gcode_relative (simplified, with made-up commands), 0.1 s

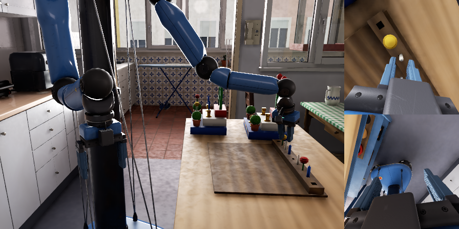R 480 -216 166, 0 0 -100, 0 -100 0, 94. L 500 566 91, -4 26 -96, 99 14 0, 26. Base. Camera 1123 -431 495, -80 54 -27, 56 83 0

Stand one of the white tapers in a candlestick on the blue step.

T2 G91 G1 X-0.5 Y1.2 Z-6.9
